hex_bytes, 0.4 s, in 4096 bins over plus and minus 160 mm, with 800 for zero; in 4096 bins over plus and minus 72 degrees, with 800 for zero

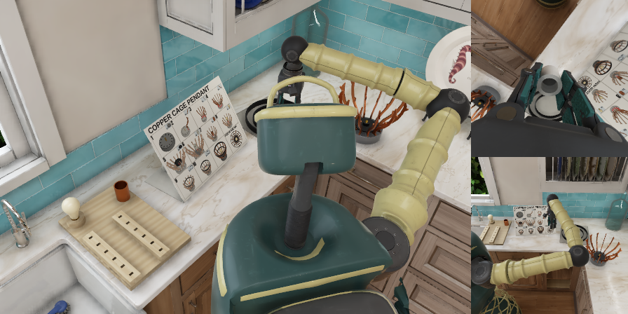R 191 867 1219, -1 100 0, -95 -1 31, 36. Base. Camera 1143, 1 66 75, 100 -1 0

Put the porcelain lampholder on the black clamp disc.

4134157638077F77B3C2B800800800
